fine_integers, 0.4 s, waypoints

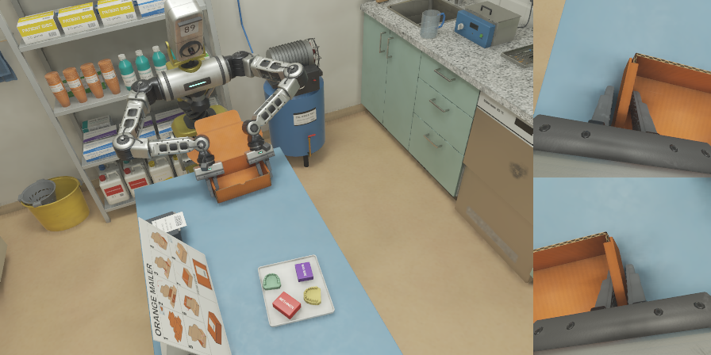R 490 -99 23, 43 -6 -90, -6 -100 4, 13. L 499 122 24, 44 2 -90, -2 -100 -3, 26. Base. Camera 1748 -256 1165, -72 22 -66, 38 92 -11
49011,-9887,2294,30098,-823,6881,1347,49886,12175,2362,-30368,461,-6995,2555,0,0,0

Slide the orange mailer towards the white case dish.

48980,-9768,2211,30371,-522,7558,745,49809,12178,2177,-30555,558,-7596,1696,9,-1,1
